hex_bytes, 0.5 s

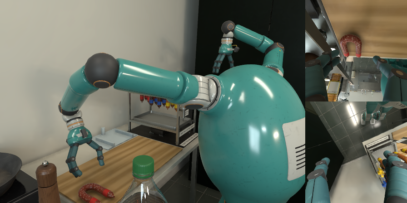R 417 102 1244, 0 100 0, -83 0 -55, 126, tips 0 -75 146, 12 74 147, -12 74 147. L -219 407 685, 38 86 -35, 63 4 78, 81, tips 0 50 146, 12 -48 147, -12 -49 146. Base. Camera 504, 0 23 97, 100 -1 0

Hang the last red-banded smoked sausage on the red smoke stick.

8008008008008008000008008008008008008008008008007F470991881A71676D5AE800800800800800800800800800800800800
